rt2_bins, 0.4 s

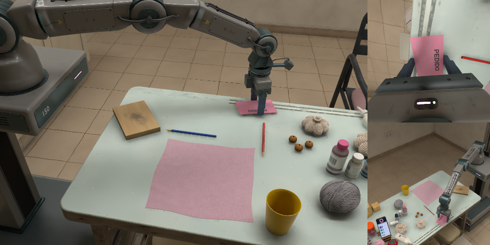R 745 244 16, 6 1 -100, 29 -96 0, 76. Camera 692 -731 673, -16 77 -61, 98 20 0

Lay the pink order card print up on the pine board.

0 128 128 136 128 128 128 82
